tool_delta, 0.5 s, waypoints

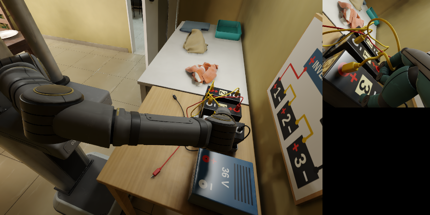R 206 408 326, 27 94 22, 40 -32 86, 4, tips 13 17 104, 17 30 60, 6 37 63. Base. Camera 545, 1 71 71, 100 -2 0

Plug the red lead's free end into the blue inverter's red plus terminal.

R494509503499501483499t500500500i500500500m500500500
